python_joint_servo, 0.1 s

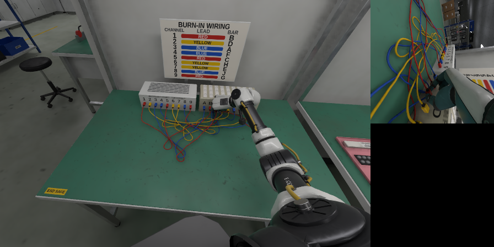R joints 28 41 76 66 -62 -87, 593 -480 875, 54 -28 -80, 47 88 1, 0, tips 18 37 123, 18 59 124, 7 45 63, -10 43 56, -22 42 51. Torso joints 334. Base. Head -25 44. Camera 88 -40 1435, 62 -30 -73, -42 -91 2
arm.servo_j([0.497, 0.714, 1.332, 1.144, -1.089, -1.522])
arm.gripper.move(0.000)
arm.move_thumb(0.018, 0.037, 0.123)
arm.move_index(0.018, 0.059, 0.124)
arm.move_middle(0.007, 0.045, 0.063)
arm.move_ring(-0.010, 0.043, 0.056)
arm.move_little(-0.022, 0.042, 0.051)
torso.move(0.334)
base.move(0.000, 0.000, 0.000)
head.move(-0.437, 0.769)

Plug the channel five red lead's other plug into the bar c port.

arm.servo_j([0.516, 0.706, 1.309, 1.139, -1.094, -1.535])
arm.move_thumb(0.020, 0.057, 0.115)
arm.move_index(0.020, 0.038, 0.115)
arm.move_middle(0.006, 0.044, 0.064)
arm.move_little(-0.021, 0.041, 0.051)
head.move(-0.435, 0.769)
